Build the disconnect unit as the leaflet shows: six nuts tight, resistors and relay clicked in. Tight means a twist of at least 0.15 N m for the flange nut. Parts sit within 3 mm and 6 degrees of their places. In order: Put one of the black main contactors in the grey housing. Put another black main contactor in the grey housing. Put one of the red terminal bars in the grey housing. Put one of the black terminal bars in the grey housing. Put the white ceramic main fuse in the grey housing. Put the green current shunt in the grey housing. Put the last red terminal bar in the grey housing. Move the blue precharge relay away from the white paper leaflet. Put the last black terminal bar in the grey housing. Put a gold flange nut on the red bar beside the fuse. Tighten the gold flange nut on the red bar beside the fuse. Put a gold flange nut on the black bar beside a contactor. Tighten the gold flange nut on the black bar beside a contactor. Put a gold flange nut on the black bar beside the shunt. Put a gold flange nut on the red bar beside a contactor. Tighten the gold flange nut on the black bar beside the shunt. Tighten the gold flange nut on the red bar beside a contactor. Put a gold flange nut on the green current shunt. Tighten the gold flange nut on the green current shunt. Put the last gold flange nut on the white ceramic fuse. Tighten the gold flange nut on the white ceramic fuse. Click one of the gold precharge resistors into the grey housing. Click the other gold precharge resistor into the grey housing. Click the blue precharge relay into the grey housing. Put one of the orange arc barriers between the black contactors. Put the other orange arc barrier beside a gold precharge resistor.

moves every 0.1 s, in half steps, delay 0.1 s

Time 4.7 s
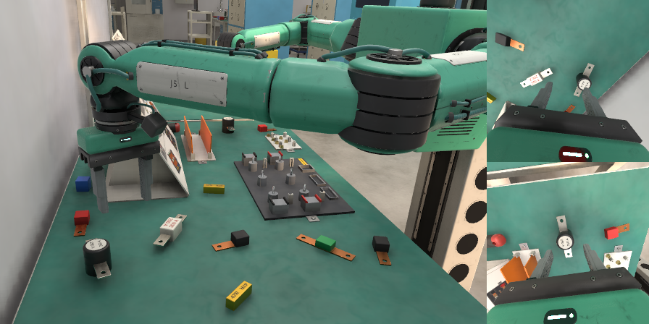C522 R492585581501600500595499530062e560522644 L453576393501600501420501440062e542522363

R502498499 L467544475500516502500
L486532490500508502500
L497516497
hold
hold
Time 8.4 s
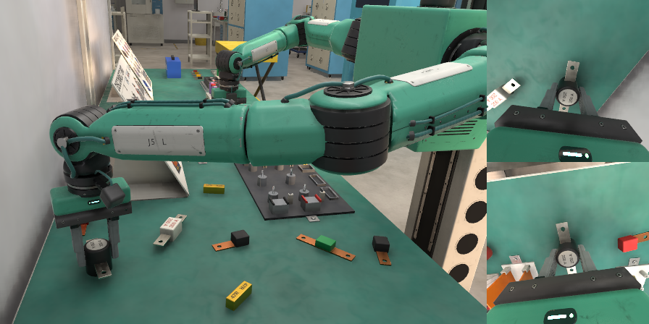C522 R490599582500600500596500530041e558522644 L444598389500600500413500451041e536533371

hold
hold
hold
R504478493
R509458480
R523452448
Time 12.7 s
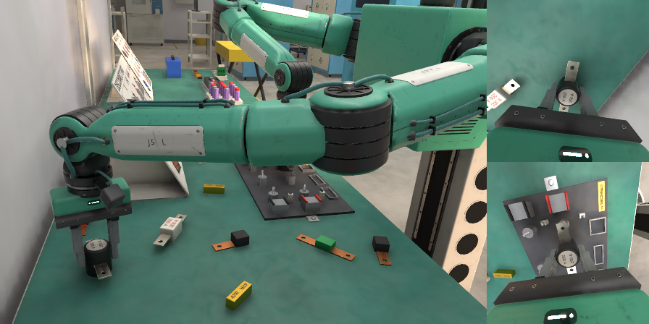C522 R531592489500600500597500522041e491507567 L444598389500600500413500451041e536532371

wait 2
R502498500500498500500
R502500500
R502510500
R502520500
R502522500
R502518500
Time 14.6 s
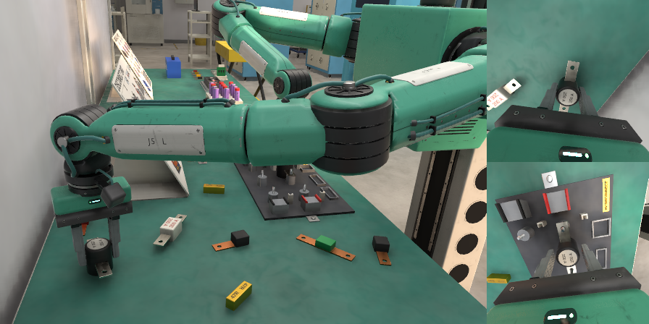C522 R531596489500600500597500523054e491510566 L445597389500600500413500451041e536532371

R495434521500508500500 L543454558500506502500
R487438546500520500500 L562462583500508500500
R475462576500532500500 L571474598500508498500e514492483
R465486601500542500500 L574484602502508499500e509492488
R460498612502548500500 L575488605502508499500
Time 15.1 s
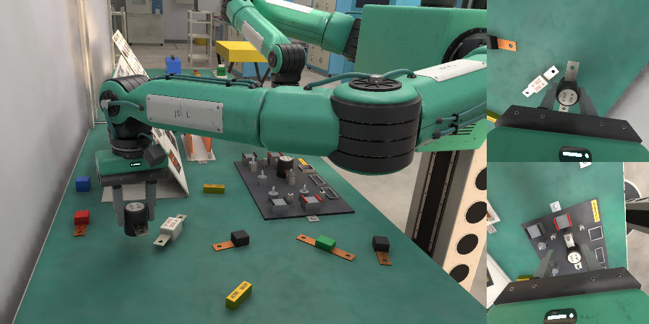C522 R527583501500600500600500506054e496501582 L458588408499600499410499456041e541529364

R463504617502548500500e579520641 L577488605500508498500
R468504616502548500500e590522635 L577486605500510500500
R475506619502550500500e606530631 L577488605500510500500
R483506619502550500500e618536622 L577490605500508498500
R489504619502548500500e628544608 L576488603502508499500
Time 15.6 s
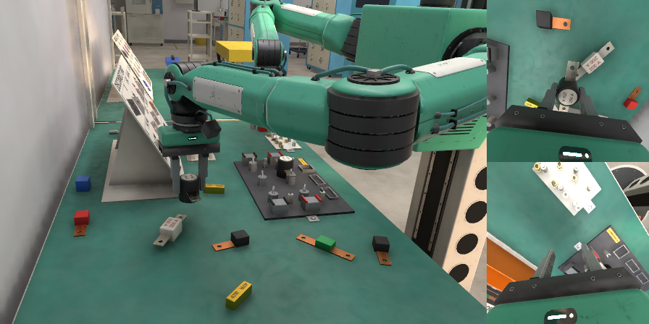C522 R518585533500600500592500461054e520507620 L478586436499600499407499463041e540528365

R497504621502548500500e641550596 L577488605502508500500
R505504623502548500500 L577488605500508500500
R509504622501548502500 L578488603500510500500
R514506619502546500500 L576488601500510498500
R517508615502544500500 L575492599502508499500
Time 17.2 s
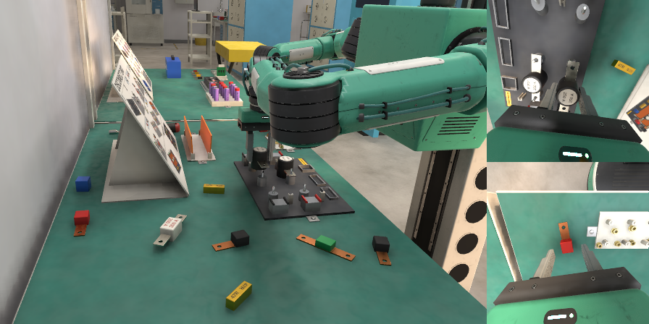C522 R521595589500600500540500408054e593533648 L514589485499600500403499477041e525532393

R503498497
hold
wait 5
R500506500 L500506502500498500500
R498516501500502500500 L497514505
R498526501 L499512506502498500500
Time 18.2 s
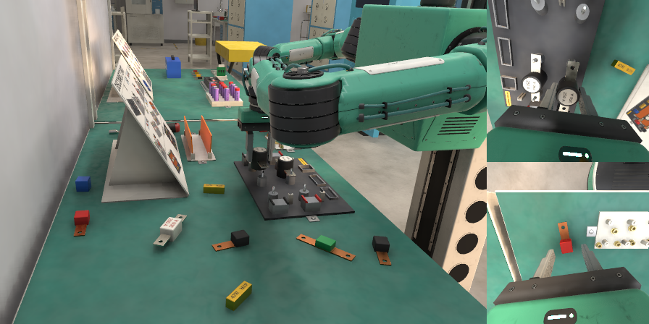C522 R521595589500600500540500408054e592533648 L514590485500600500403499477041e525533393

R500530502
R502518499e498502501
R502504499
R502498499
hold
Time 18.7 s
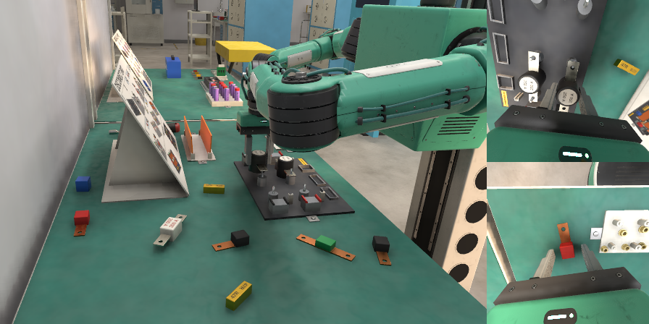C522 R520601589500600500539500408054e591533648 L513592486499600500403500476041e525534393

hold
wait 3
R502498499500500500460
R502498499500500500460
R502498499500500500460
R502498499500500500475
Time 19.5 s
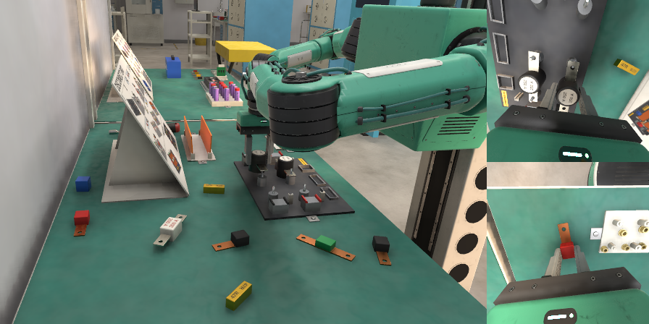C522 R520601589500600500539500408025e591533648 L513592486499600500403500476041e525534393

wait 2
L502496499
hold
L500502498498502500500
L500514498
L502522499500500500500
L504522499
L502514499
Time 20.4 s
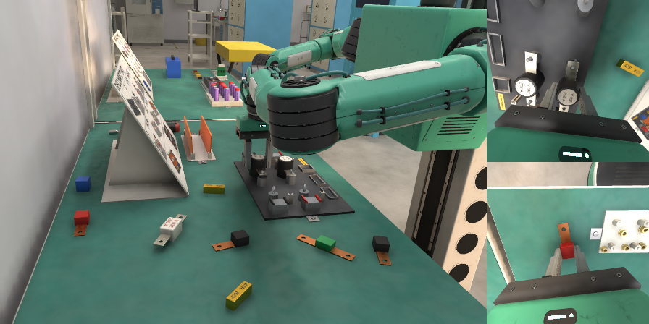C522 R520601589500600500539500408025e591533648 L513596486500600500403500477041e525536394

hold
hold
hold
L502500499502500500513
hold
hold
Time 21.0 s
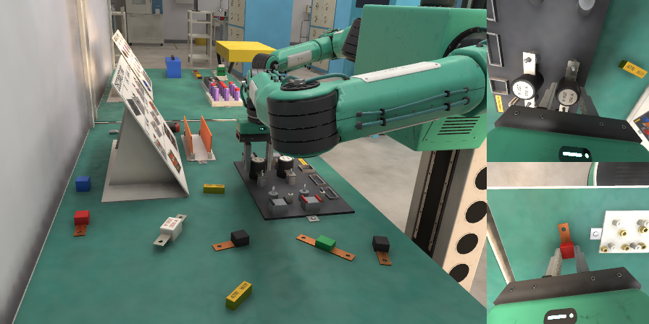C522 R520601589500600500539500408025e591533648 L513597486500600500403500476054e525537394

L502498499500500500500
R500488498 L502488499
R499470494500498500500 L502472499
R492458473500492500500 L500450492500496500500
R480456438500484500500 L498434481500488500500
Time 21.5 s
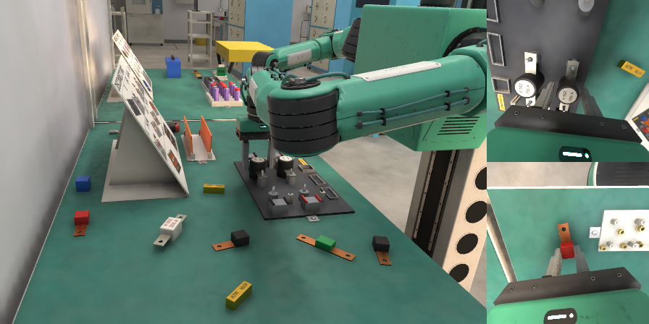C522 R520598588500600500540500408025e591533648 L513594486500600500403500476054e525536393

R473464407500478500500 L494440455500470500500
R474474389500472500500 L491464420500446500500e527474431
R486482379500470500500 L487486394500428500500
R501484377500468500500e349438451 L488498382500420500500
R515484378500466500500 L488504380500418500500
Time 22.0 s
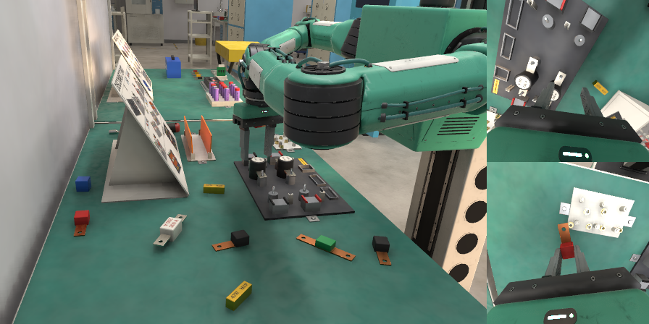C522 R514590565500600501558500419025e559522644 L511583471500600500418500443054e531529379

R521482382498466501500 L488506382500418500500
R527484381498466500500 L486506381500418498500
R529486381498466500500e369452388 L486506381500418500500
R531486380498466500500e378456375 L486506381500418500500
R533484382498468500500e395464367 L487508386500422500500
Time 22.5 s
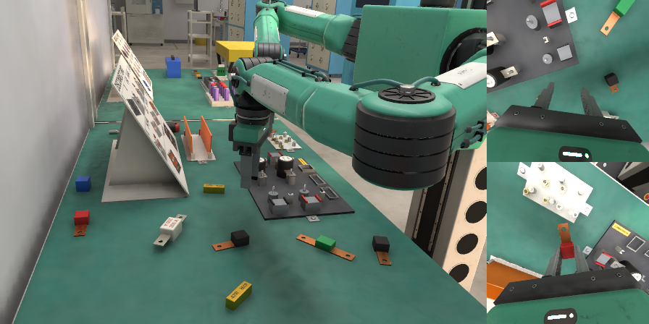C522 R519587532500600501581500441025e521507621 L506585439500600501481501402054e549531355

R533484381498466500500e405472359 L489516394500428500500
R531484380500466500500e418476354 L491526411500438500500
R529484382498466500500e437480353 L494532439498458500500
R529484383498466500500 L497532470498480501500
R530486384498466500500 L499522494500494502500
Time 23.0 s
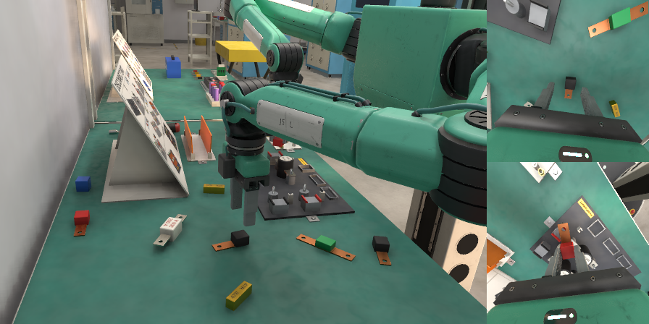C522 R528583500500600501595500469025e497498582 L503591413500600501540501409054e565533343

R530486384498466500500
R529484382498466500500e488496365
R529484382498468500500e499494368
R530490386498468501500
R527496391498468501500
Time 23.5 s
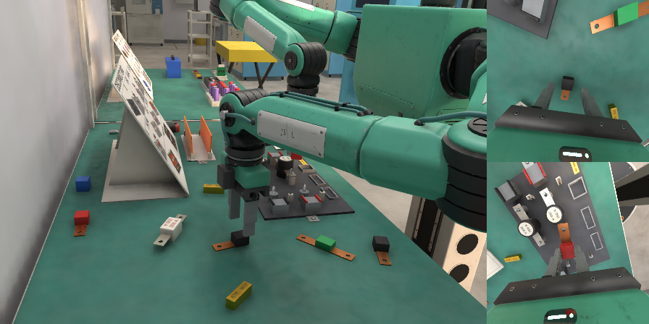C522 R536580469500600502600500500025e492496545 L503594412499600501543501410054e566534343

R523510407498472500500 L501498502
R518528428498480500500
R511538455498488501500
R505536481498494501500
R500524498
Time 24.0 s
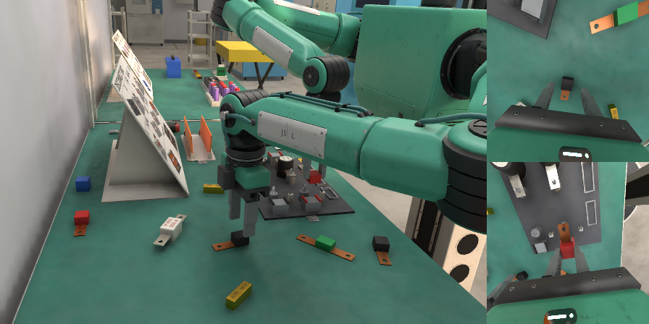C522 R542585446500600501598500522025e495502521 L503594412499600501543501410054e566534343

R500510502500500500500
R500502502
hold
hold
hold
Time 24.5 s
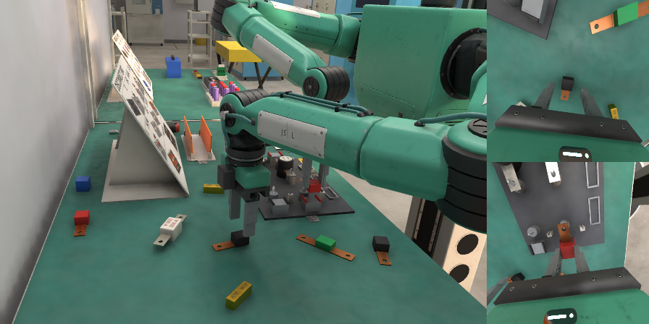C522 R542588445500600501597500523025e495504519 L503594412499600501543501410054e566534343

hold
R501498506 L501498504
L501498506
hold
hold
R501498502
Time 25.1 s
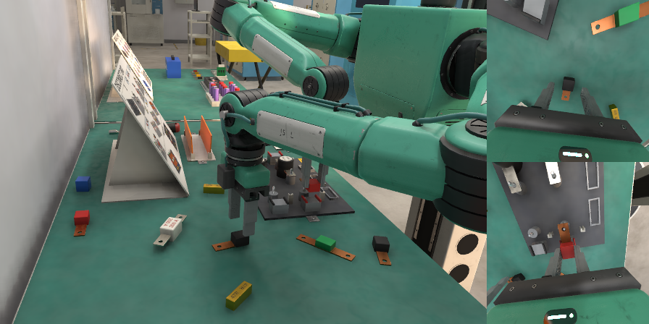C522 R542588446500600501597500523025e494504520 L503594412499600501543501410054e566534343

hold
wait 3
R502502500 L500510500498498500500
R502508500498498500500 L500520500
R502518500 L500530502
R501524502 L500530502
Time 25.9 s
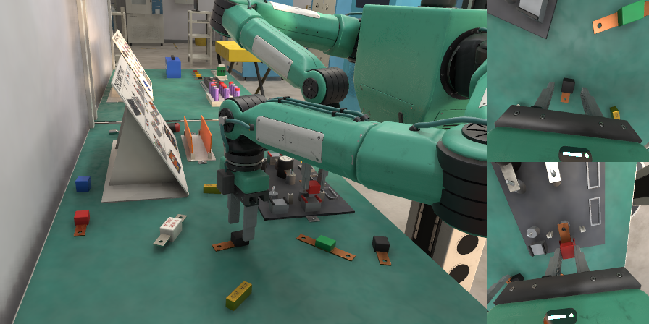C522 R542589446500600500597500523025e494505520 L503597412500600500544500410054e565535343

R501524502 L502520500
R503520503
hold
R501502502
hold
hold
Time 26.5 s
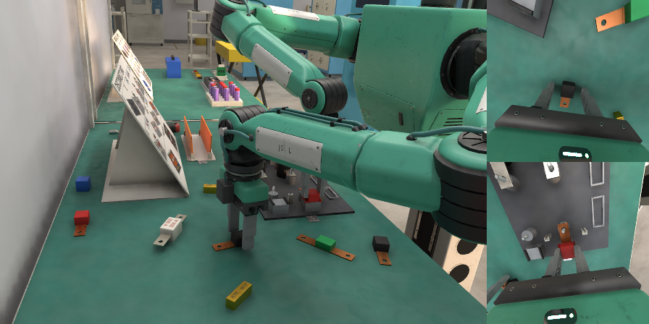C522 R542594446500600500597500523025e494508519 L503601412500600500544500410054e566537344

L501498502500500500460
L501498502500500500460
L501498502500500500460
L500498502500500500469
hold
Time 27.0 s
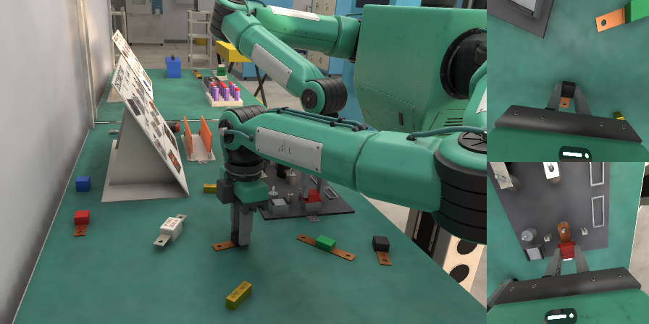C522 R542594446500600500597500523025e494508519 L503601412500600500544501410025e566537344

hold
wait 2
R501502502500500502513
hold
R501502502
hold
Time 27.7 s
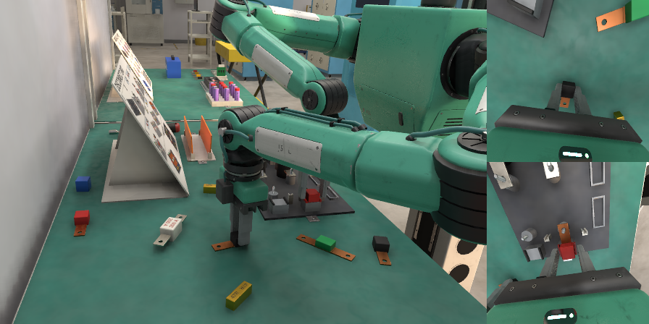C522 R542594446499600500597501523038e494508519 L503601412500600501544501410025e565537344

R501488502
R501472502
R509456515e501470513
R522448538e497462530
R534450564e496464540
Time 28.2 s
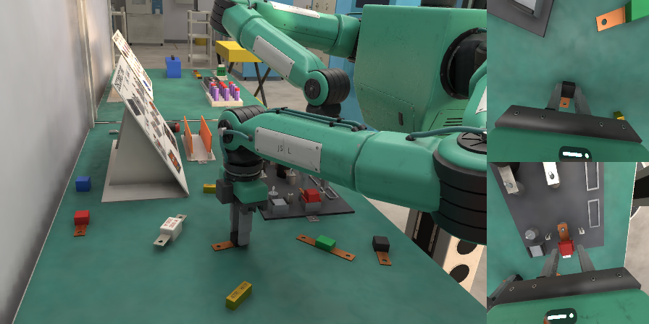C522 R543588448499600500597501523038e494505520 L502601412500600501544501410025e565537344

R544462583500500498500e494472548
R548474588
R547482584
R537488567
R526492545
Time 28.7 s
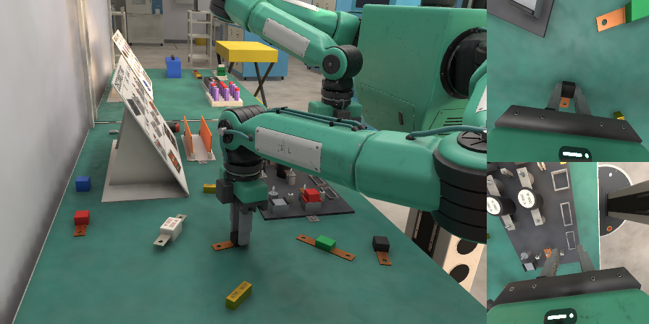C522 R554580469500600500597500523038e493497531 L503601412500600501544501410025e565537344

R516496527
hold
hold
hold
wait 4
L503478505500504500500
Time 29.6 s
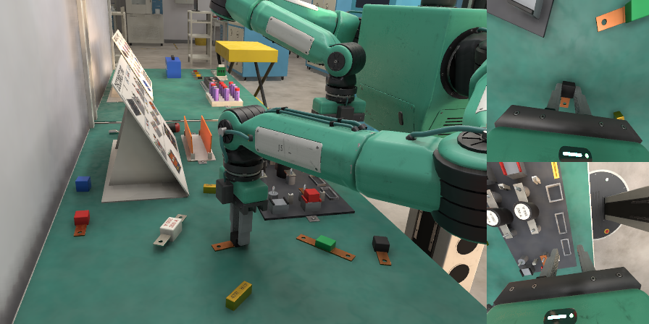C522 R557579473500600500597500523038e493496534 L503601412500600501544501410025e566537344

L506458510500512500500e494474499
L516450520498532500500e489472502
L525456533498554500500e486482507
L527466542500564500500e486486507
L529474542500568500500
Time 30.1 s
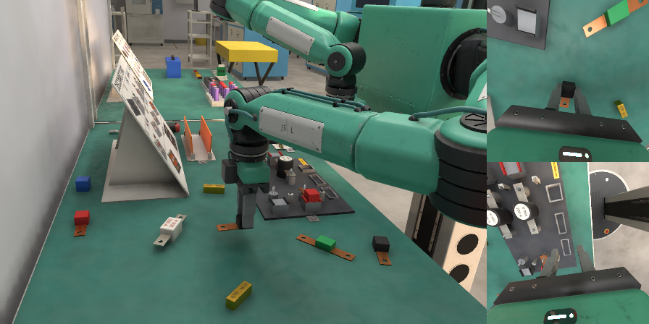C522 R557579473500600500597500523038e493496534 L505592416500600500522500402025e564533344

L529480542500568500500
L529482542500566500500
L529482542500568500500
L529482542500568500500
L529482542500568500500
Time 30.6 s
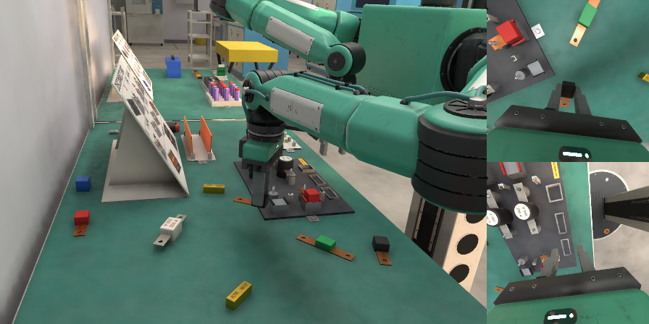C522 R557579473500600500597500523038e493496534 L513587427499600500460500408025e560530346

L529482540500566500500e477486517
L529484540500566500500
L527486540500566500500
L525498539500562500500
L522508534500554500500
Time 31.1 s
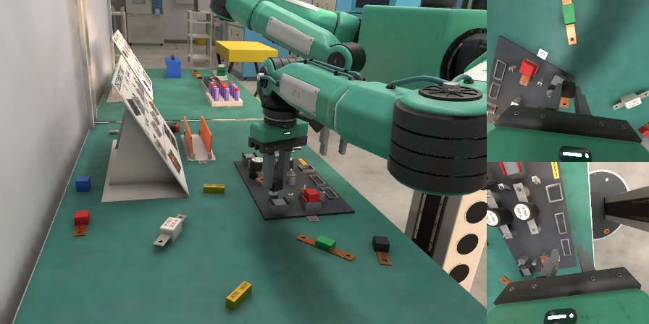C522 R557579473500600500597500523038e493496534 L520583437499600500414499450025e554528350

L517520523500534500500
L509526513500518500500
L505518503
L502504500
hold
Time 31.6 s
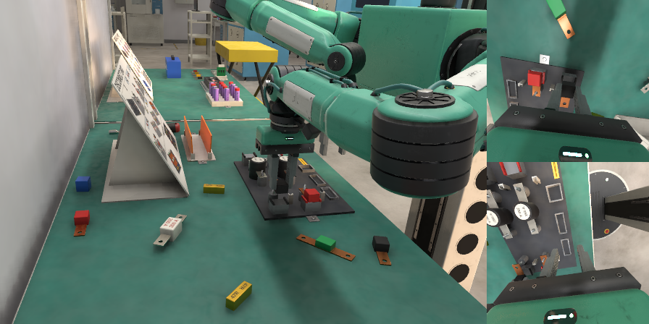C522 R557579473500600500597500523038e493496534 L524588442499600500403500477025e551531353

hold
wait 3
L500502502
L500508502
L502516500498502500500
L502522500
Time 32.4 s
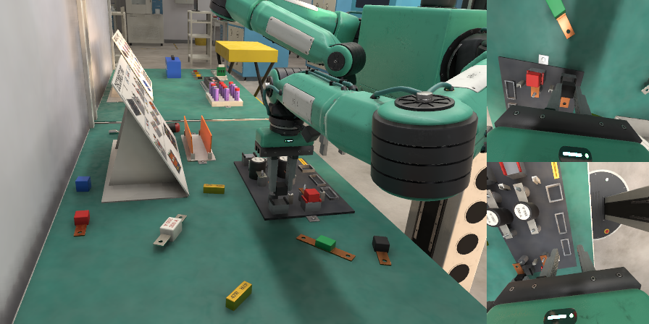C522 R557579473500600500597500523038e493496534 L523589442499600500403499476025e551531353

L501524502
L501518502
L501510502
hold
hold
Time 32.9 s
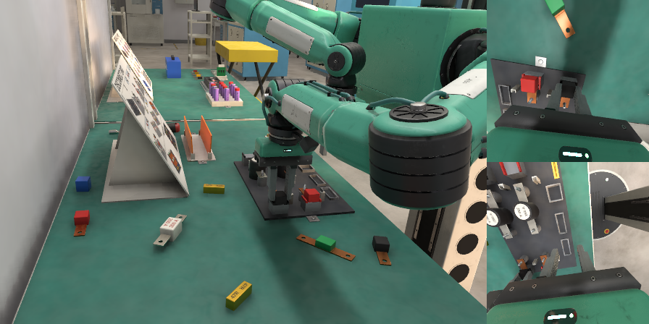C522 R557579473500600500597500523038e493496534 L523594442500600500403500477025e551534354

R502500500498500500510 L502500500500500500519
hold
R501498502500500500500
R501498502
L501488502
L501474502e499482498
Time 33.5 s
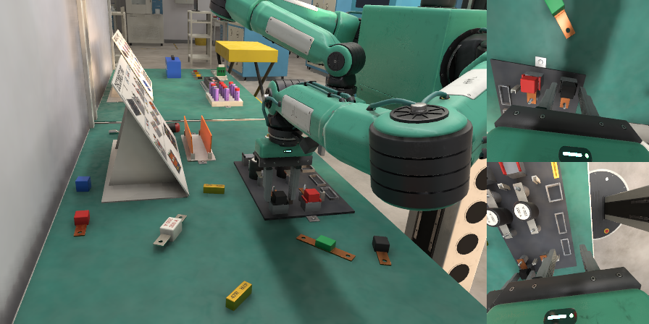C522 R557579473500600500597500523048e493496534 L523594442500600500403500477044e551534354

L509460490500490500500e509474488
L523454466500476500500e532474469
L540464440500462500500e562480449
L552484422500448500500
R495500495 L556502413500442500500
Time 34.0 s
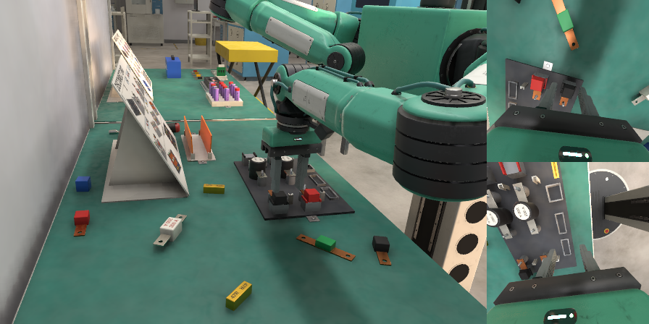C522 R557579473500600500597500523048e493496534 L528585435500600500408500462044e558529347

R479502487500504500500 L556514413500442500500
R452502470500508500500 L550522424500448500500
R425504453500512500500 L542532438500458500500
R407506442500516500500e498508508 L528534460498472500500
R400506436500516502500 L515530481499486498500
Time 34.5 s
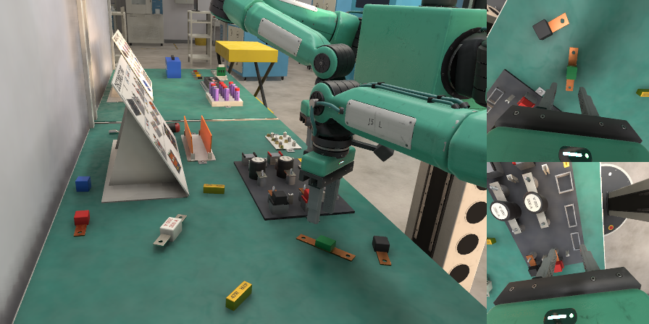C522 R547580466501600500598499518048e492498536 L541590414499600501436500423044e587530332

R399504434500516502500 L505520495
R399506434498516501500 L502508500500500500500
R398506436498516501500
R398506436500518502500
R399504434500518502500
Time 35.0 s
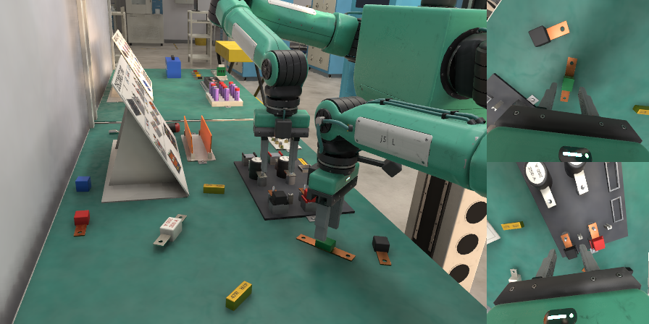C522 R520582448501600500600499503048e492502534 L543595411500600500441500419044e591532331

R401504434500516502500
R401504434500516502500
R399506434498516501500
R403508435498516501500
R406508438499516504500
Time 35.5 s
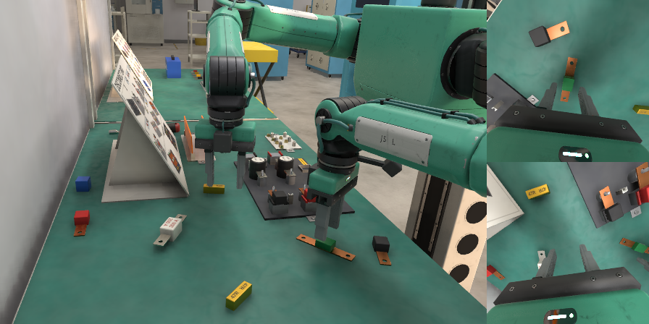C522 R492584430501600500599499487048e493509521 L543595411500600500441500419044e591532331

R415514442499514504500
R427524451500512502500
R449532465498508501500
R476532482
R493522496
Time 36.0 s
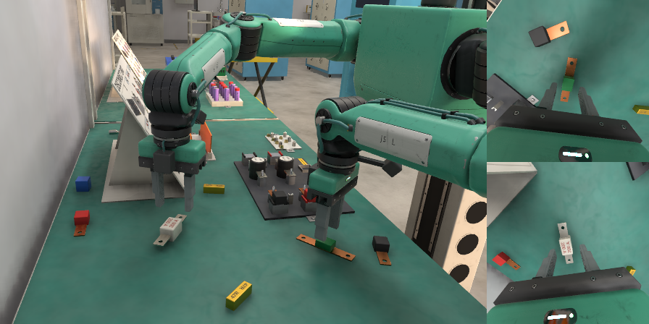C522 R471589416501600500597499476048e499518504 L543595411500600500441500419044e591532331

R502508500500500502500
hold
R502498500
hold
hold
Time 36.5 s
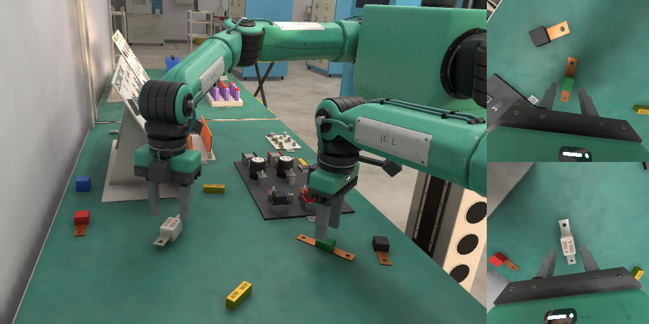C522 R470593415500600500597500475048e500521502 L543595411500600500441500419044e591532331

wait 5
R503496503
hold
hold
hold
R503508505 L501508502
R505520505 L504520501
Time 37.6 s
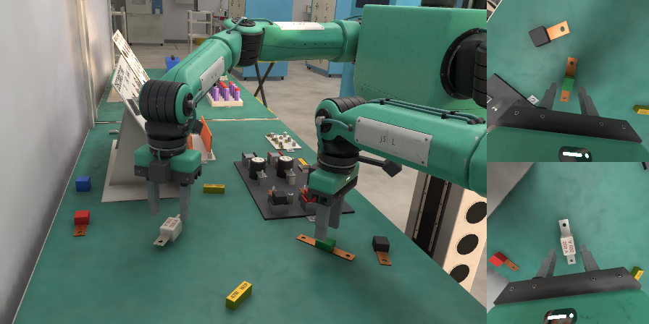C522 R470593415500600500597500475048e500520502 L543595411499600500441500419044e591532331

R505536503 L504530501
R504542501 L501532502
R501528502 L501522502
R501508504500500502500
hold
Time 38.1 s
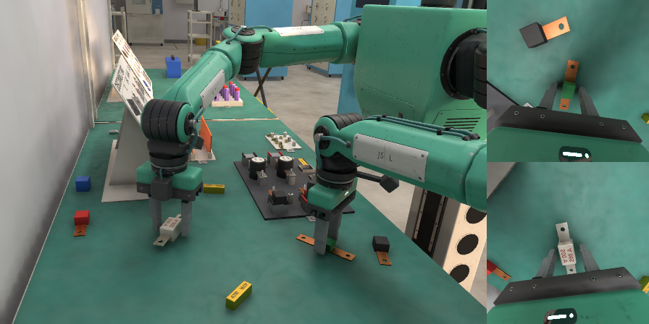C522 R470601415500600500597500475048e500525502 L543602411500600500441500419044e591535332

hold
R501498502500500500460 L501498502500500502460
R502498500500500500460 L500498502500500502460
R501498502500500500460 L501498502500500500460
R501498502
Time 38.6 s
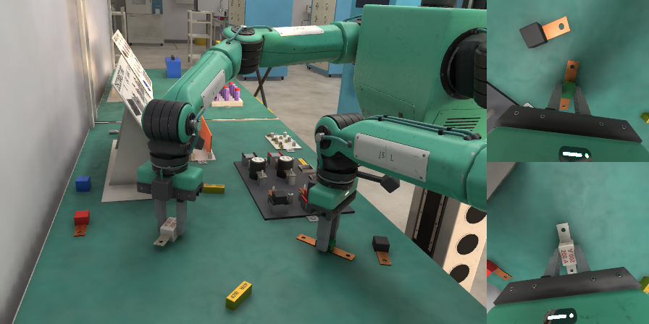C522 R470601415499600500597501475027e500525502 L543602411499600500441499419024e591535332

hold
hold
R505480505
R514462512500498500500
R538454532500492500500e480458538 Le500502500
R564456551500486500500e473450561 Le496494501
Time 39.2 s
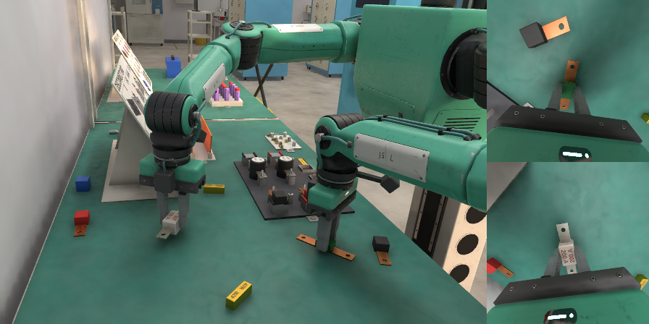C522 R472596417499600500597501476027e499523504 L543602411499600500441500419023e591535332

R581466565500484500500
R590476571500482498500
R593482574500480498500
R595484575500480498500
R596484577500480498500
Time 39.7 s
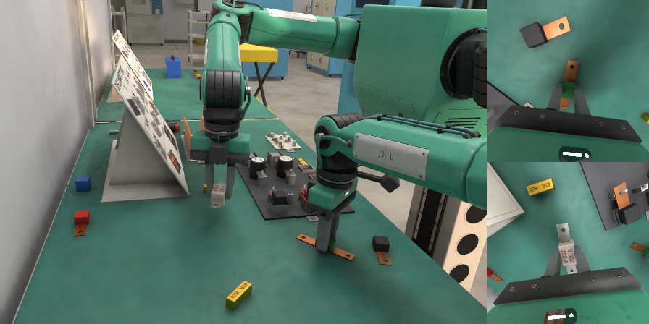C522 R495589435499600499600501493027e493511523 L543602411499600500441500419023e591534332

R596484577500480498500
R597484575502480499500e497472545
R597484575502480499500
R595488575500480498500
R592492572500482498500
